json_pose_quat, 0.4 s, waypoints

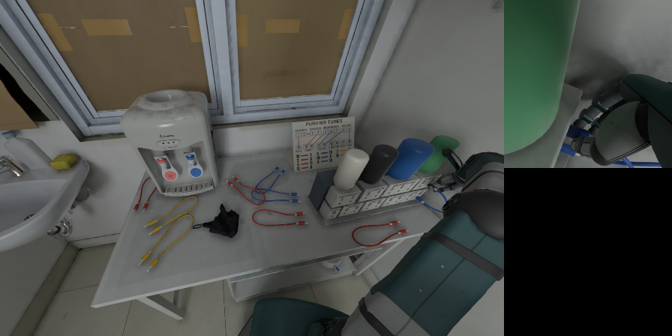R 630 -453 877, 30 25 -92, 30 -94 -16, 7, tips 15 36 124, 24 58 126, 3 57 125. Base. Camera 22 190 1397, 73 15 -66, 20 -98 0
{"arm": {"position": [0.630, -0.453, 0.877], "rotation": [0.106, -0.970, -0.137, -0.167], "gripper": 0.007, "thumb": [0.015, 0.036, 0.124], "index": [0.024, 0.058, 0.126], "middle": [0.003, 0.057, 0.125]}, "base": [0.000, 0.000, 0.000]}

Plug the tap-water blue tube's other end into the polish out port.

{"arm": {"position": [0.628, -0.453, 0.883], "rotation": [0.107, -0.970, -0.142, -0.168], "gripper": 0.012, "thumb": [0.015, 0.032, 0.124], "index": [0.023, 0.062, 0.126], "middle": [0.003, 0.060, 0.125]}, "base": [0.000, 0.000, -0.002]}
